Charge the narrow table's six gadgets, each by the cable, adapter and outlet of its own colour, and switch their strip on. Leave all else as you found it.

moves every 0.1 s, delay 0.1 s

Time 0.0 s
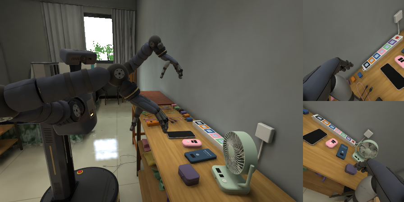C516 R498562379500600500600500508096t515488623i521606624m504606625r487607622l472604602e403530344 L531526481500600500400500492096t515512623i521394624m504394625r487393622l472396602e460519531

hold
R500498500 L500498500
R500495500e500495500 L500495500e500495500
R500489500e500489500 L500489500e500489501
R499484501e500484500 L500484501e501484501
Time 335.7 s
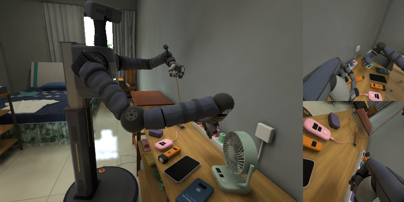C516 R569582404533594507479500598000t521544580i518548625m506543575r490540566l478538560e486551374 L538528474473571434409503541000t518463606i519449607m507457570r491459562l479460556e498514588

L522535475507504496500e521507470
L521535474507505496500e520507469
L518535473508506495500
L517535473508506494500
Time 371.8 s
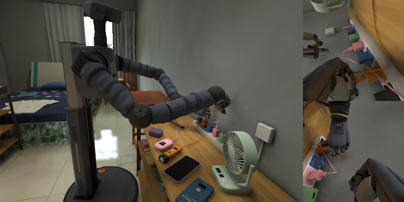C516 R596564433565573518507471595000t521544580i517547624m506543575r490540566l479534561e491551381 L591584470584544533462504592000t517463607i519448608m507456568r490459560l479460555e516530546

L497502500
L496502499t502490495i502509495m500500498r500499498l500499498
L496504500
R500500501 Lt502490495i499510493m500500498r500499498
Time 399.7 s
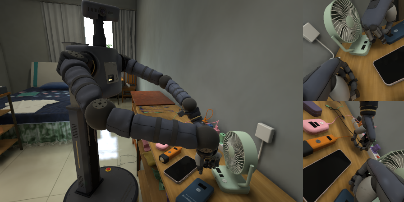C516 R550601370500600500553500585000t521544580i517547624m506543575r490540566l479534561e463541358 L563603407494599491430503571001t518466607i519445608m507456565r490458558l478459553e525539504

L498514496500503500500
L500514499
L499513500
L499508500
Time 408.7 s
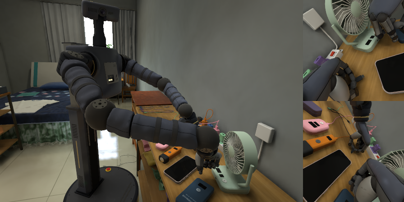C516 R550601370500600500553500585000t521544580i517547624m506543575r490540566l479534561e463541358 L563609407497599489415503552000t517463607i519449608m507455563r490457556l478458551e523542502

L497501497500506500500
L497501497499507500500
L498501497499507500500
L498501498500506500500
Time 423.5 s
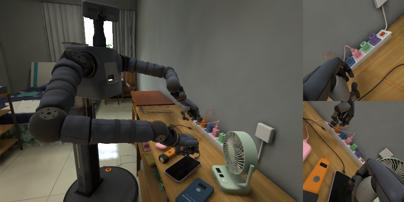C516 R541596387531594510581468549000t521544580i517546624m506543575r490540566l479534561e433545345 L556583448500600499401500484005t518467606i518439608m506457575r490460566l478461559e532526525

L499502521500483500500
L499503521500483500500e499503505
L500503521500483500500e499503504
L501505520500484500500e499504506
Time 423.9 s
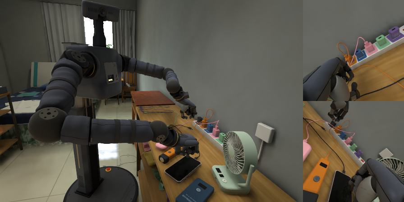C516 R541596387531594510581468549000t521544580i517546624m506543575r490540566l479534561e433544345 L556584457500600499409500459005t518467606i518439608m506457575r490460566l478461559e531528527

L503509519500485499500
L504512518499487499500
L505514517499489499500
L506515516499490498500
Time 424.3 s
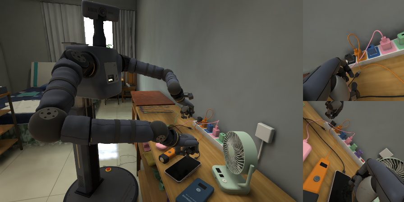C516 R541596387531594510581468549000t521544580i517546624m506543575r490540566l479534561e433545345 L557588465501600498419500441005t518467606i518439608m506457575r490460566l478461559e530531531

L506515515499491497500
L506515515499491498500
L506516515499491498500
L506515515499491498500
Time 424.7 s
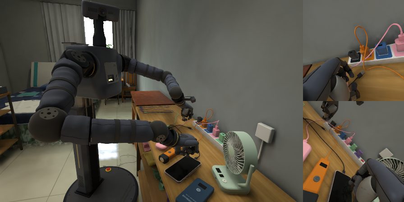C516 R541596387531594510581468549000t521544580i517546624m506543575r490540566l479534561e433545345 L560595471505600497428502430005t518467606i518439608m506457575r490460566l478461559e529535534

L505515515499491498500e498505506
L505514514498491497500
L505514513499492498500
L504510509500494499500
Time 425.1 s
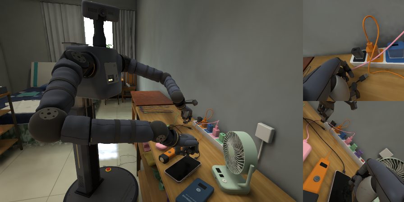C516 R541596387531594510581468549000t521544580i517546624m506543575r490540566l479534561e433545345 L562601477509600496438502421005t518467606i518439608m506457575r490460566l478461559e528538537

L502503504
hold
hold
hold
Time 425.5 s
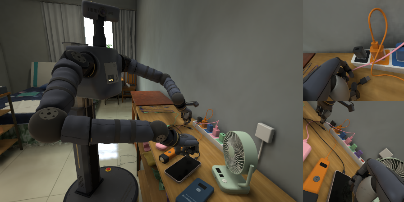C516 R541596387531594510581468549000t521544580i517546624m506543575r490540566l479534561e433545345 L563603479510599497442503419005t518467606i518439608m506457575r490460566l478461559e527539537

hold
L499506496499501500500
L498513493499502500500
L500515497
L503514503
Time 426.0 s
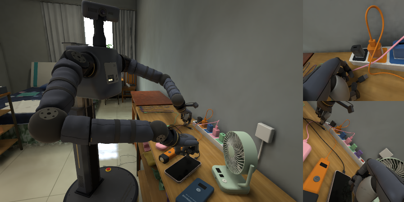C516 R541596387531594510581468549000t521544580i517546624m506543575r490540566l479534561e433545345 L563606477509599496440502420005t518467606i518439608m506457575r490460566l478461559e527541535

L503512504
L501511503
L500507500
L500504499
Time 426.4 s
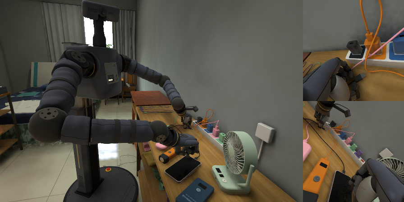C516 R541596387531594510581468549000t521544580i517546624m506543575r490540566l479534561e433545345 L564611479510599496440502420005t517467606i518439608m506457575r490460566l478461559e526543535

hold
hold
Lt500497501i500504500
Lt500496501i500505500
hold
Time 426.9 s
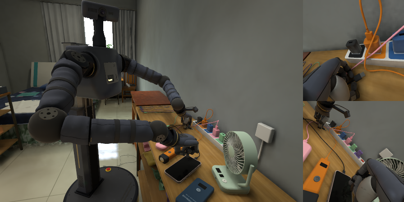C516 R541596387531594510581468549000t521544580i517546624m506543575r490540566l479534561e433545345 L564611478510599495440502420001t517465606i518441608m506457575r490460566l478461559e526543535

L500503501i500505500
Li500505500
Lt500499500
Lt500503500i500505500
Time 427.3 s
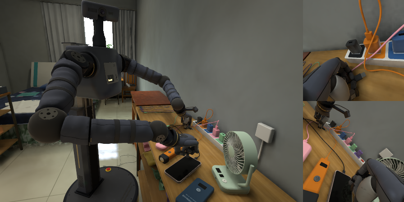C516 R541596387531594510581468549000t521544580i517546624m506543575r490540566l479534561e433545345 L564611478510599495440502420000t517463606i519445608m506457575r490460566l478461559e526543535

Lt500500499i500502499m500500499
Lt501495498i501505497m500500497r500499498l501499498
Lt502490496i502508495r500500497
Lt502489495i502509495m500500497l501500497
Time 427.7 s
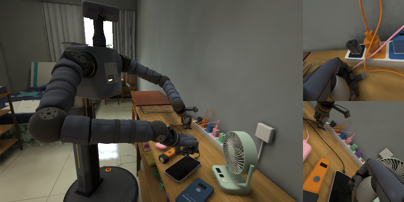C516 R541596387531594510581468549000t521544580i517546624m506543575r490540566l479534561e433545345 L564611479510599495440502420000t518463605i519447607m506457573r490459565l479461558e526543536

Lm500500497r500500497l501500498
Lm500500497r500500497l500500498
Lt501491496m500500497l500500498
Lm500500497r500500497l500500498
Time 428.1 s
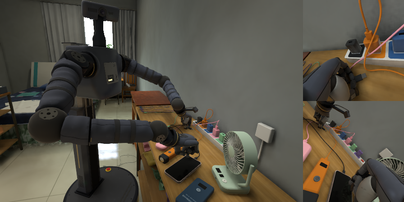C516 R541596387531594510581468549000t521544580i517546624m506543575r490540566l479534561e433545345 L564611478510599495440502420000t518462605i519448606m506457569r490460561l479460555e526543535

Lm500500497l500499498
hold
Lm500500497r500499497l500499498
hold
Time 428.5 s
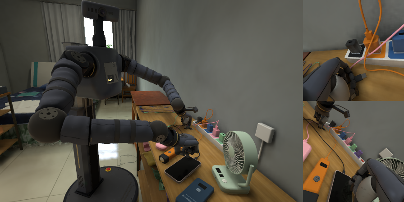C516 R541596387531594510581468549000t521544580i517546624m506543575r490540566l479534561e433545345 L564611478510599495440502420000t518462605i519448606m506457566r490460559l478459553e526543535

L500499501
L500495501m500499498r500499499l500499499
L500489500
L500484500e504490501
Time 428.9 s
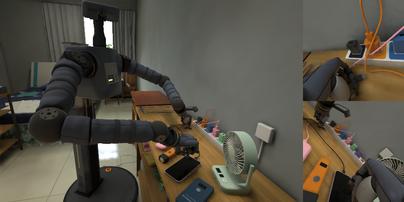C516 R541596387531594510581468549000t521544580i517546624m506543575r490540566l479534561e433545345 L564610479510599496440502420000t518462605i519448607m506456563r490459557l478459552e526542536

L500481500t501490495i502509495m500499500r500499499
L500480500
L500487500
hold
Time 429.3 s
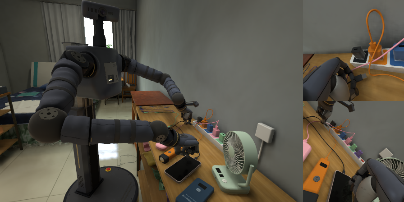C516 R541596387531594510581468549000t521544580i517546624m506543575r490540566l479534561e433545345 L564602479510599496440502420000t518462605i519448607m506455563r490458556l478458551e528538537

L500499500
hold
hold
hold
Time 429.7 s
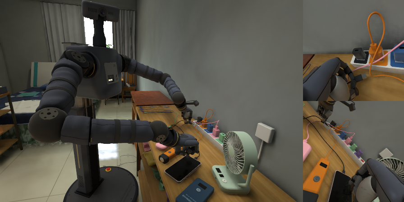C516 R541596387531594510581468549000t521544580i517546624m506543575r490540566l479534561e433545345 L564602479509599496440502420000t518462605i519448607m506455563r490458556l478458551e528538537

L498495501501504499500
L497489502501509499500
L496487503501511500500
L496487504502511500500
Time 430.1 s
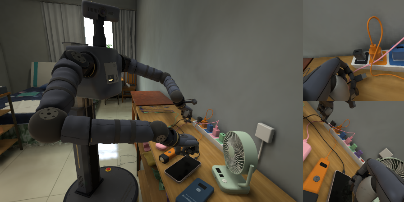C516 R541596387531594510581468549000t521544580i517546624m506543575r490540566l479534561e433545345 L563599479510599496434503425000t518462605i519448607m506455563r490458556l478458551e528537539

L496486503502511499500
L496486503501511499500
L496487502501511500500
L497487503502511500500e501486510
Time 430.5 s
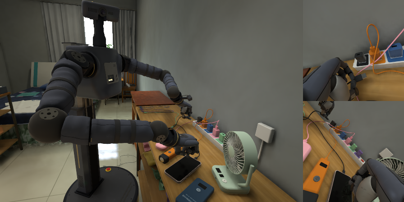C516 R541596387531594510581468549000t521544580i517546624m506543575r490540566l479534561e433545345 L561592480510599496421506439000t518462605i519448607m506455563r490458556l478458551e528532545

L497489502502511500500
L498492502503511500500
L499494501504510500500
L500495500504510500500
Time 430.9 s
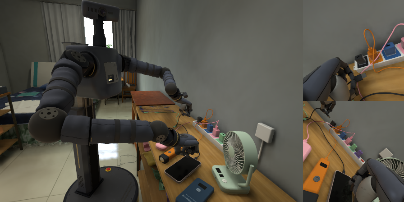C516 R541596387531594510581468549000t521544580i517546624m506543575r490540566l479534561e433545345 L560589481510599499413508451000t518462605i519448607m506455563r490458556l478458551e528528548

L500496500504510500500
L499496500504510500500
L499495500504511500500
L500495500504511500500
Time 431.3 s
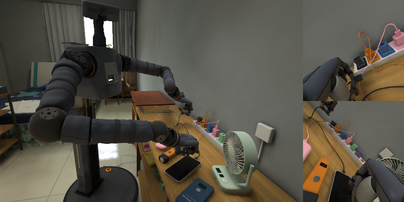C516 R541596387531594510581468549000t521544580i517546624m506543575r490540566l479534561e433545345 L560586481510599504406511467000t518462605i519448607m506455563r490458556l478458551e528525551

L500496501504510500500
L500496500504510500500
L500496500504510500500
R501500502 L500496500504510500500
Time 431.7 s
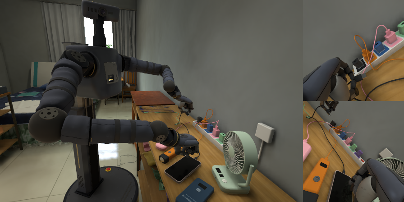C516 R541596387531594510581468549000t521544580i517546624m506543575r490540566l479534561e433545345 L560585481511599508403512481000t518462605i519448607m506455563r490458556l478458551e528524552

R510498515501502500500 L499496500504510500500e500491504
R520496529501505499500 L499496501504510500500
R527494540501507499500 L500495501504511500500
R530494544502508499500 L500496501505511501500
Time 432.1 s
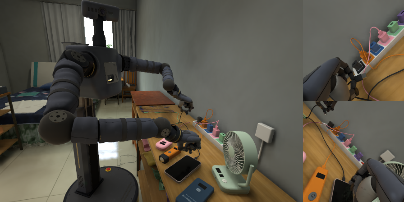C516 R547595395532594510583467545000t521544580i517546624m506543575r490540566l479534561e437547348 L560583482512598512401513497000t518462605i519448607m506455563r490458556l478458551e527520554

R531494546502508499500 L500496500505510501500
R531494546502508499500 L500496500504510500500
R531494546502508499500 L499496500504510500500
R531493546502508499500 L499496500504510500500
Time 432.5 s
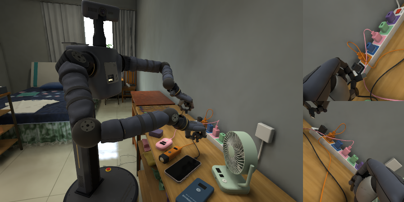C516 R561592417534593509588465533000t521544580i517546624m506543575r490540566l479534561e454560365 L560581482514597517402512515000t518462605i519448607m506455563r490458556l478458551e527518557

R531493546502508499500 L500495500504510500500
R530493544502508499500e532508543 L500495500504510500500
R526495538502506499500 L500496500504510499500
R520496530501505499500 L501497500504510498500e499492504
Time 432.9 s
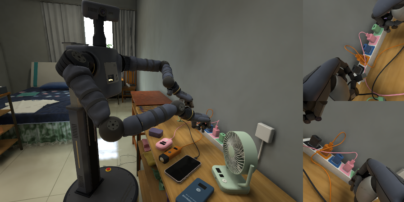C516 R574590436536593508590463522000t521544580i517546624m506543575r490540566l479534561e467564383 L560579482518596521405511530000t518462605i519448607m506455563r490458556l478458551e526516559

R511498517 L502497500504510497500
L502497499505510496500
L503497499505509496500
L503497499504509495500
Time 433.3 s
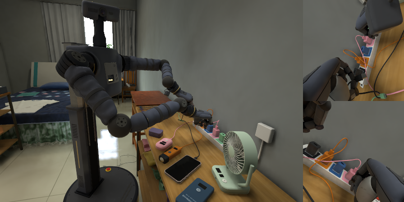C516 R577589440536593508591463520000t521544580i517546624m506543575r490540566l479534561e470565388 L562578482526593525411513544000t518462605i519448607m506455563r490458556l478458551e526513560

L503498500504509495500
L503498500504509495500
L504498500504509496500
L504497499504509496500
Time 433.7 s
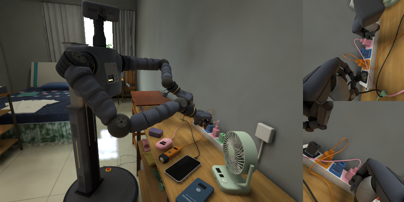C516 R577589440537593508591463520000t521544580i517546624m506543575r490540566l479534561e470565388 L563577482535590526418516555000t518462605i519448607m506455563r490458556l478458551e525513561

L503497499505509495500
L503498500505509495500
L503498500504509495500
L504497500504509495500
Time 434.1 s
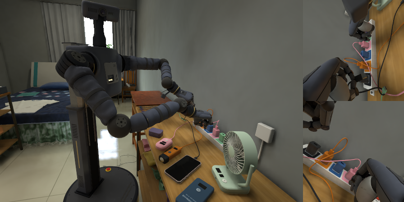C516 R577589440537593508591463520000t521544580i517546624m506543575r490540566l479534561e470565388 L565576482544585527427517567000t518462605i519448607m506455563r490458556l478458551e525512562

L503498500504509496500e498494505
L503498500504509496500
L503498499504509495500
L503498500505509495500
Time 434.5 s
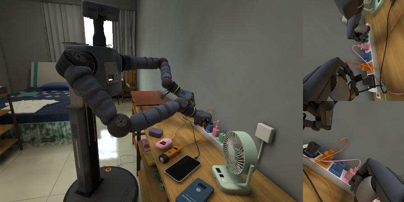C516 R577589440537593508591463520000t521544580i517546624m506543575r490540566l479534561e470564388 L567575482555580525440517578000t518462605i519448607m506455563r490458556l478458551e523510564

L504498500505510495500
L504498500504510496500
L503498500504509496500
L504497500504509495500
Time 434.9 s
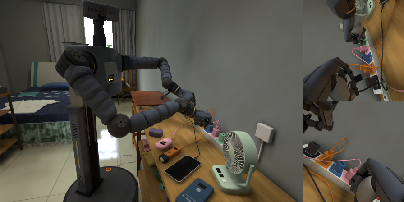C516 R577589440537593508591463520000t521544580i517546624m506543575r490540566l479534561e470564388 L569574482562575523451515586000t518462605i519448607m506455563r490458556l478458551e522510566

L505498501504508495500
L507499501504507494500
L510500501504507493500
L512502502504506493500
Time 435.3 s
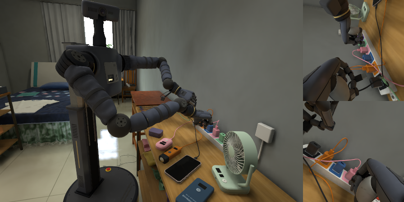C516 R577589440537593508591463520000t521544580i517546624m506543575r490540566l479534561e470564388 L572573482571568519463513592000t518462605i519448607m506455563r490458556l478458551e521509568

L513502502504505493500
L513502502504505493500e501501498
L513502501504505493500e502499498
R500499500 L513502501504505492500
